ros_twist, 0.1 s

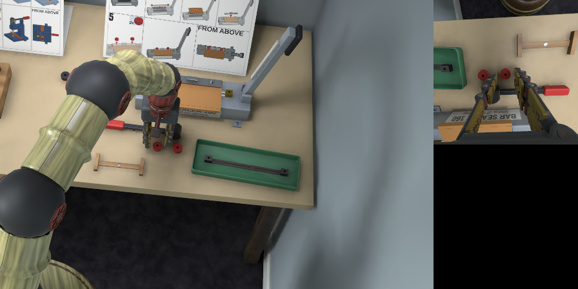R 487 -420 50, 0 1 -100, 36 93 1, 38. Camera -391 -116 1665, 44 -24 -86, -30 -95 11

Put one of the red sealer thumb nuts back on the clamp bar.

twist: {linear: {x: -0.013, y: 0.000, z: -0.049}, angular: {x: 0.00, y: 0.00, z: 0.00}}
gripper: {position: 0.038}
